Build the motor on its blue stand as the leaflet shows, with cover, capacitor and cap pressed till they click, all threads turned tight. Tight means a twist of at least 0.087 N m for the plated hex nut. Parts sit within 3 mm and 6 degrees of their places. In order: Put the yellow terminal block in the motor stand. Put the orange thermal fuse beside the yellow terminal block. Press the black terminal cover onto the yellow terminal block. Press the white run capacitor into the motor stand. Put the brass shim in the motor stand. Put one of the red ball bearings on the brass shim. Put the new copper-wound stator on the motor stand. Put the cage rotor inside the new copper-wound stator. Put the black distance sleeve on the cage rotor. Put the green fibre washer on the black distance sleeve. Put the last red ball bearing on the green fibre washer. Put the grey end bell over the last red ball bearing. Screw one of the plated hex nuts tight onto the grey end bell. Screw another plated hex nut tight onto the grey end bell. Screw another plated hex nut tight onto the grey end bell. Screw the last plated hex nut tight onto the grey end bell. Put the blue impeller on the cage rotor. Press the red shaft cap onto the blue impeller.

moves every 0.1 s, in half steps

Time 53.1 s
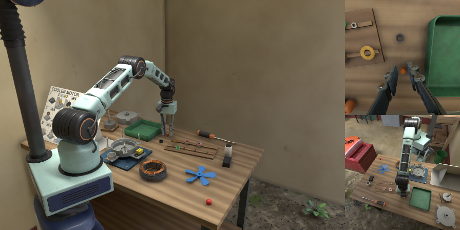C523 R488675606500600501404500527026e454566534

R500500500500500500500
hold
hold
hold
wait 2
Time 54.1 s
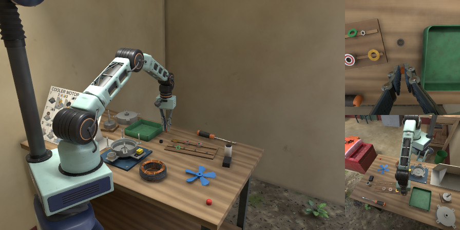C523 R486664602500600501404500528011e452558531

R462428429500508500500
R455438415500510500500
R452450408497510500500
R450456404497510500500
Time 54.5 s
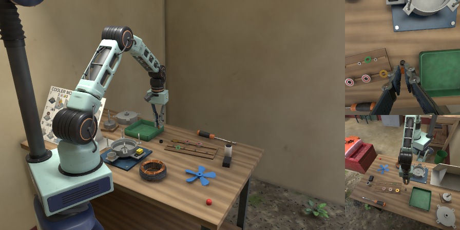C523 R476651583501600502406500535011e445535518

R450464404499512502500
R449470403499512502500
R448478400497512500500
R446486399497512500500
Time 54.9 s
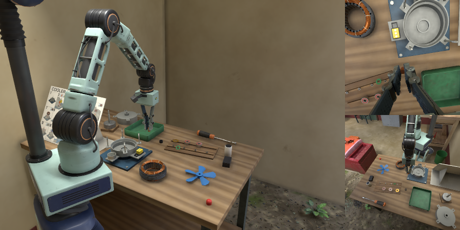C523 R464646561501600502410500543011e436520502

R446498399496512502500
R449512403498510503500
R457540418499508502500
R467562435497508500500
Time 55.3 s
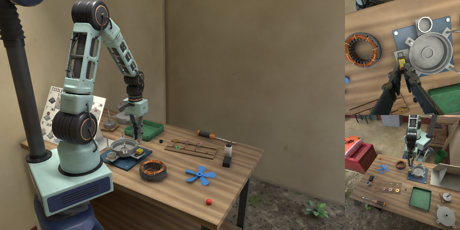C523 R455649543501600502413499549011e430513490

R481564465
R494550488
R498528499
R500510500
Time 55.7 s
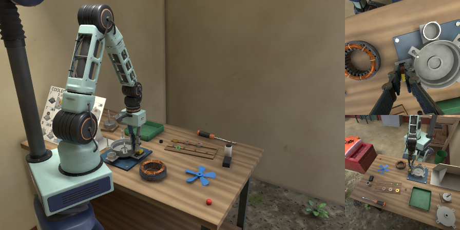C523 R452660539500600501414500551011e432516496

hold
hold
R500502500
R500506500
R500510500
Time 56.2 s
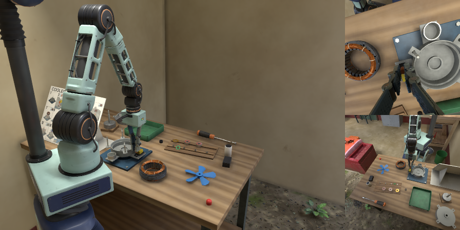C523 R452661538500600501414500551011e433517496

R502512501
R500512500
R500510500
R500510500
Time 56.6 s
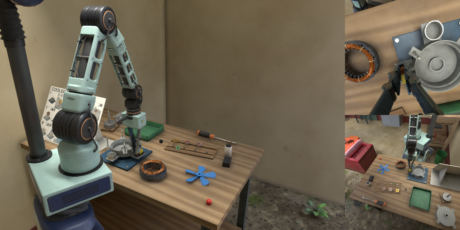C523 R453664539500600500414500551011e434518498

R500512500
R500512500
R500510500
hold
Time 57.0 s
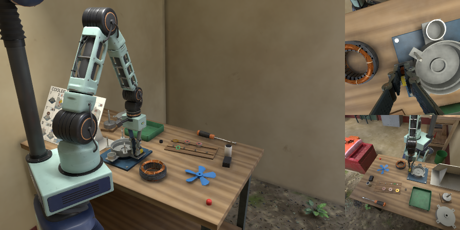C523 R453666539500600500414500551011e434519500

R500500500
hold
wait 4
R500500500500500500506
hold
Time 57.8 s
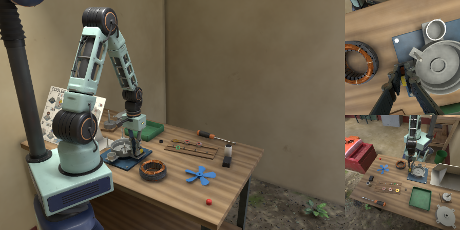C523 R453666539500600501414500551015e434519500

hold
hold
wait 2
R500474500
R507452500502502501540
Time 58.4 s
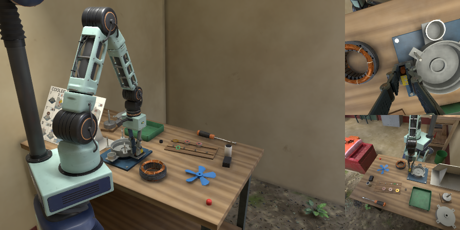C523 R453664539500600500414500551017e434518498

R544450499502516501540
R586460499500532500540
R613478499500542500540
R620492496500544500540
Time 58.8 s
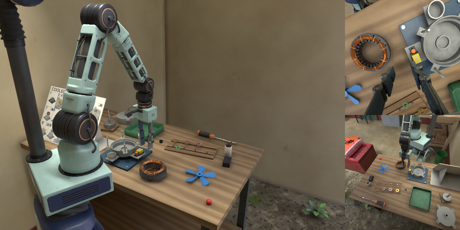C523 R469655538500600502426499567048e437516493

R626498495498546499528
R624500497498546499500
R622502497500544500500
R624502497501544498500
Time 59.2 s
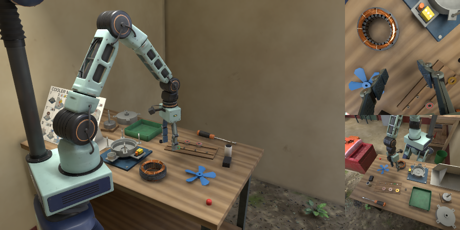C523 R496654537499600501454499589076e448522498

R627504497500546497500
R623506499500546497500
R626506498501546498500
R624508497501544498500
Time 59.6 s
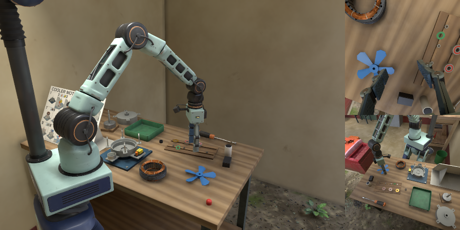C523 R524655537500600500487500599076e462533503

R626510495501546498500
R622512497500544497500
R622516497500544497500
R610522499501540498500
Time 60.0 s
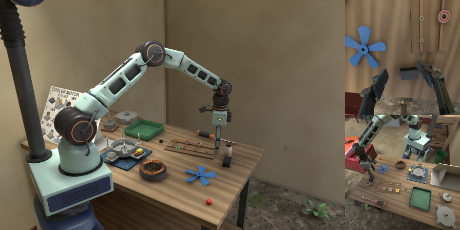C523 R548657536500600500517500599076e477551506

R574536499501526498500
R532544500502510497500
R508528503
R500508503
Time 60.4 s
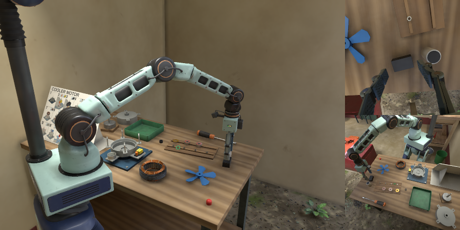C523 R561665535500600500533500594076e484562506

hold
R499500502500500500500
R500500500
hold
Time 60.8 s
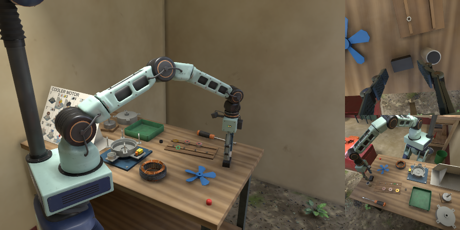C523 R561665536501600500533499594076e484562506

R500496500500500500491
R500482500
R500472500
R499494502
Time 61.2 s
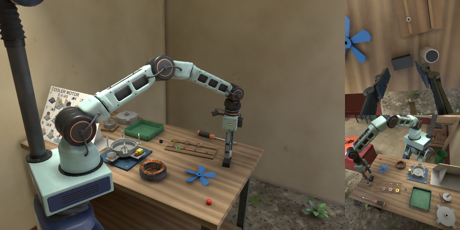C523 R561663535501600501533499594067e484561506

R499524502
R499526502
hold
R498500499
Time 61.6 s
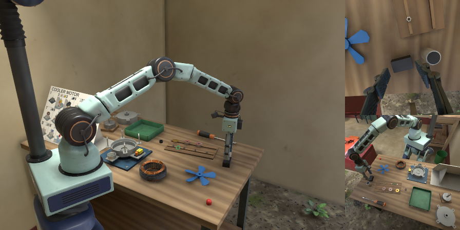C523 R561665536500600500533499594067e484562507

hold
R500504500
R500516500
R500530500
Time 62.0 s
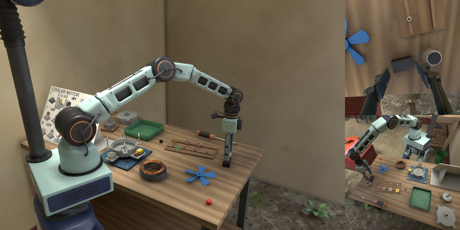C523 R560666536501600501533499594067e484563507

R500536500
R500534500
R500526500
R502518501
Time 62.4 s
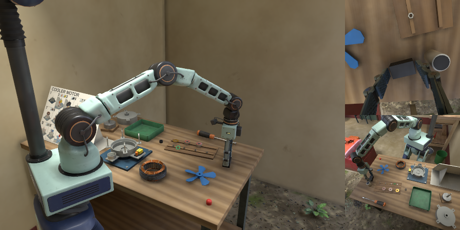C523 R560674536500600500533500594067e486567507

R500510500
hold
R500502500
hold
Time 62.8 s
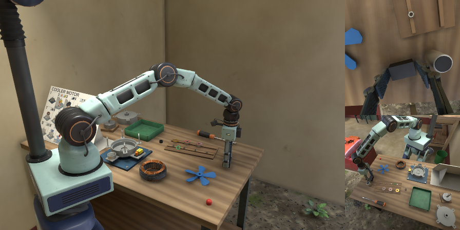C523 R560676536501600500533499594067e486568507

R500500500500498500479
hold
hold
hold
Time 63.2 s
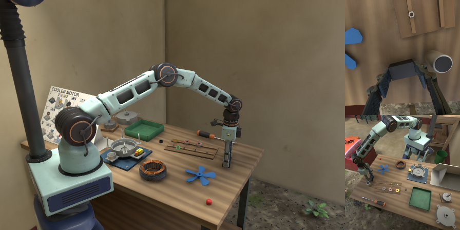C523 R560676536501600501532499595057e486567507

hold
hold
hold
hold
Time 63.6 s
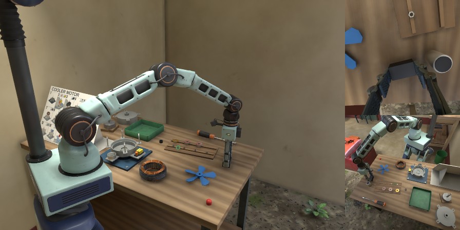C523 R560675536501600501532499595056e486567507

R500476500
R494450501
R467432501500502500500
R436430504498504499500
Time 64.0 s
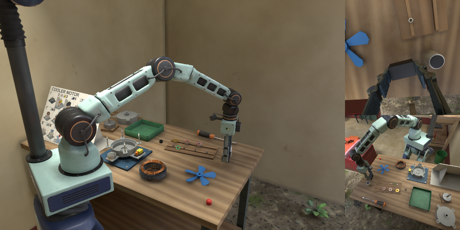C523 R558667536501600501533499594056e482559507

R408446506498506499500
R388466507499506502500
R379478508498506503500e420428510
R379482508498508503500e421436505
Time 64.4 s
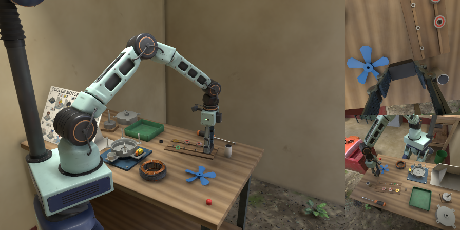C523 R538658537502600501537498593056e466540508

R377486509499508502500e421442498
R378488507500506503500
R379490508500506503500
R379492508499506502500
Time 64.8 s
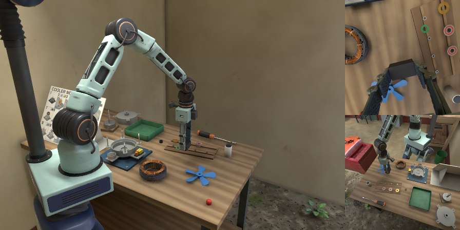C523 R508655539501600501542498591056e449528506

R374494509499506502500
R377496509499508502500
R378498507499508502500
R381500506500506503500
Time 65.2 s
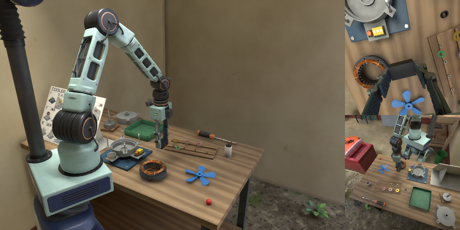C523 R480654541501600501547499588056e433520502

R379504508500506503500
R389508508499506502500
R423520505499504502500
R459530503
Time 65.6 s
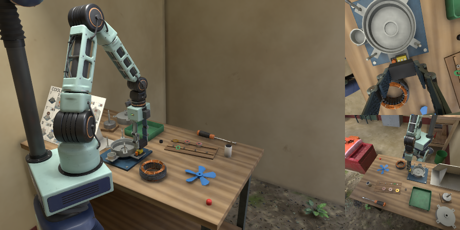C523 R457656543501600501551499586056e423517500

R484522501
hold
R501500498
hold
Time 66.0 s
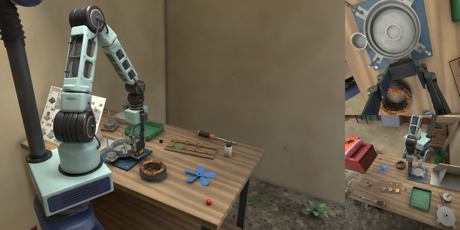C523 R455659543500600501551499586056e423518502

hold
hold
R499502502
R499508502500500497500
R497510500498500496500
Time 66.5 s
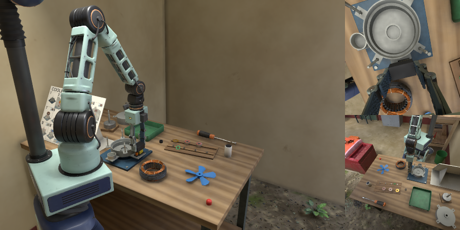C523 R455660543500600501551499586056e423519503

R498510499
R500510500
R500512500
R500512500
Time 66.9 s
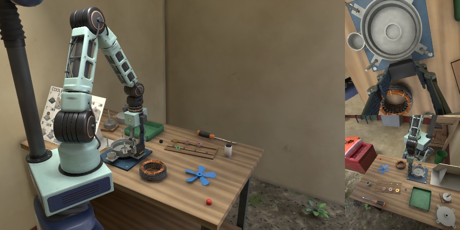C523 R455662543502600500551499586056e423520505

R500512500
R500510500
R500510500
R500510500
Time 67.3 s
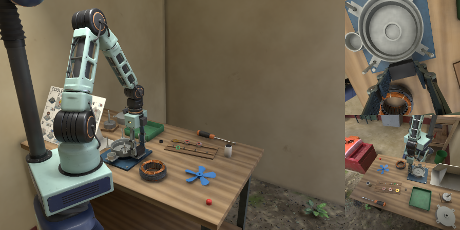C523 R455665543502600500551499586056e423521507

R500512500
R500510500
R500500500
hold
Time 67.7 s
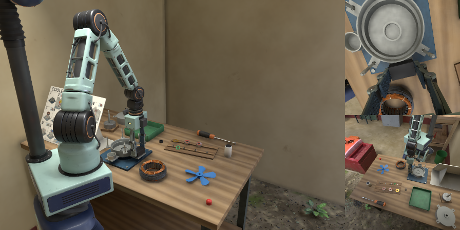C523 R455666543502600500551499586056e424522507

hold
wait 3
R500506500
R500512500
R500518500
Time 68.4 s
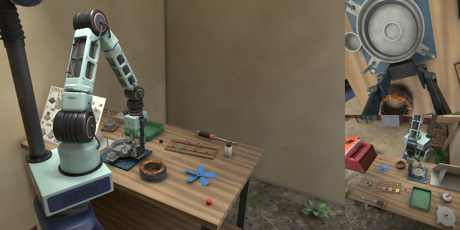C523 R455666543502600500551499586056e424522508

R500524500
hold
hold
R500512500
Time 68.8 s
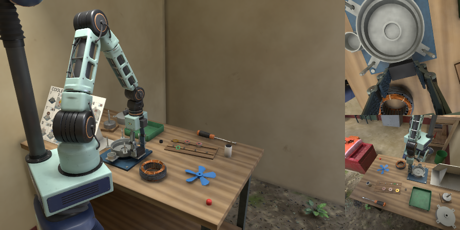C523 R455666543501600501551499586056e425522508

R500502500498498499512
hold
R500500500
hold
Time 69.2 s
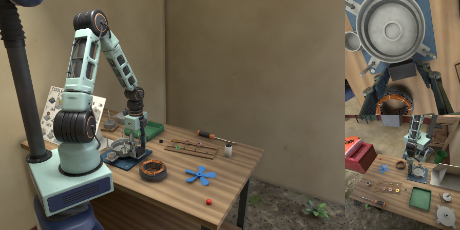C523 R455667543502600500550499586068e424522508

hold
hold
R500476500
R506454502500500500484
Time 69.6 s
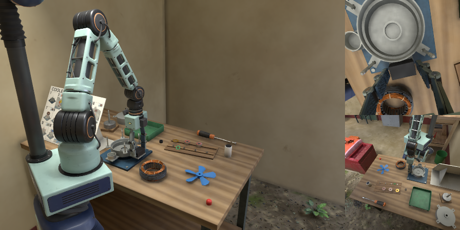C523 R455665543502600500550499586068e423521506

R541450504500494500500
R582460509500488500500
R608474513500484500500
R617484514500480500500
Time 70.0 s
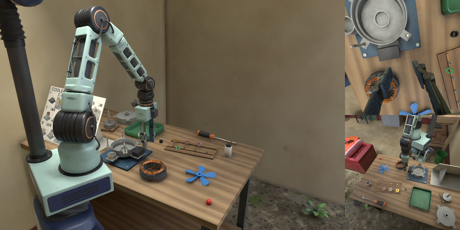C523 R470655545502600500543499590052e429519503

R620492514500480500500
R623496513500480500500
R620498514500480500500
R619498515502482501500
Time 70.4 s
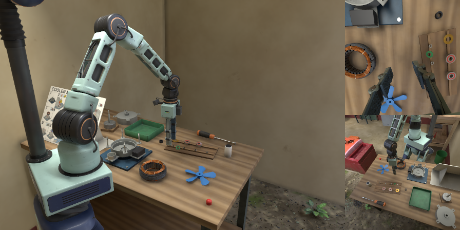C523 R497654547501600500529500596052e443526508

R622498515503482500500
R620500514501480498500
R623502513501480498500
R623504513501482498500
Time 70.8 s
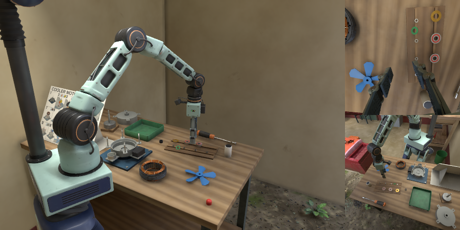C523 R524653550500600500514500599052e460538511

R620504514501482498500
R619504515501480498500
R610508514501482498500
R601508513501484498500
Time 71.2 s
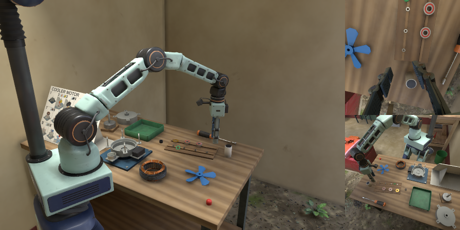C523 R549655553500600500500500600052e477557511

R587510512501488498500
R568512511502490497500
R543512508502494497500
hold
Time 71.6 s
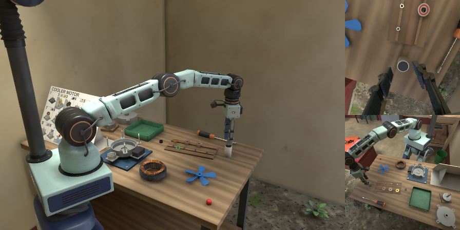C523 R563657554500600500493500600052e489580509

hold
hold
hold
hold
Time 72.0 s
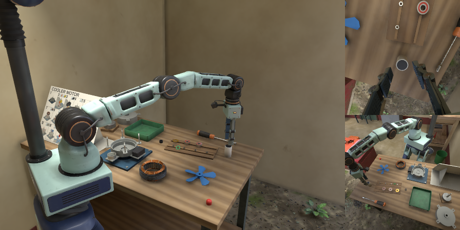C523 R565657554501600500492500600052e489580509

R500518500
R501536498
R501544498
R500542500
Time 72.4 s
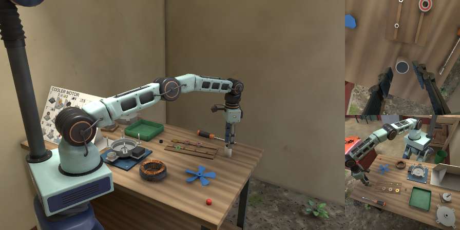C523 R565663554501600500492500600052e489582509

R500532500
R500520500
R500512500
hold
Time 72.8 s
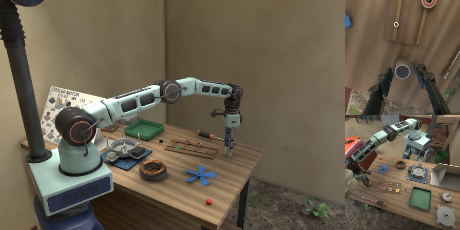C523 R565669554501600500492500600052e489585510

R500502500
R500500500500500500470
hold
hold
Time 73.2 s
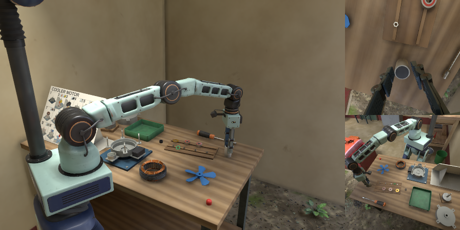C523 R565669554501600500492500600039e490585510

hold
hold
hold
hold
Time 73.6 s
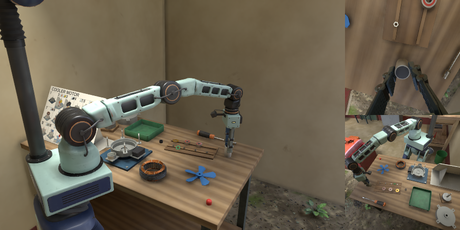C523 R565669554501600500492500600033e490585510

hold
R498476499
R491450499
R466438496
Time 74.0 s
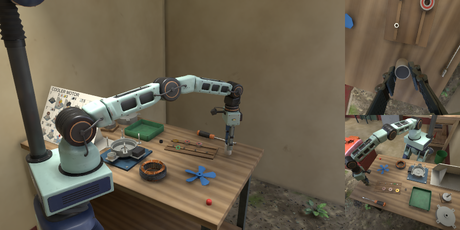C523 R564666554501600500492500600032e489580510

R444442493500498500500
R426444490
R407448486499498502500
R388452485e417386496
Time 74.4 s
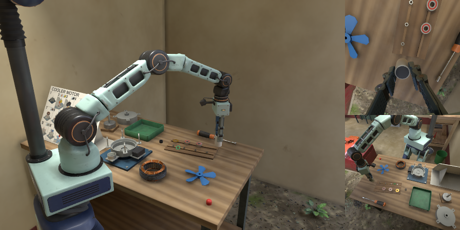C523 R552653553502600501491499600032e476553510

R378458483498498503500
R376466481498498503500
R377472480498498503500
R376472481
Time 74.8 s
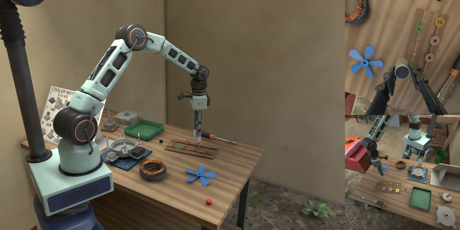C523 R522644549502600501489499599032e457531505

R375476483499498502500
R375480483
R373482482498498503500
R375482483498496503500
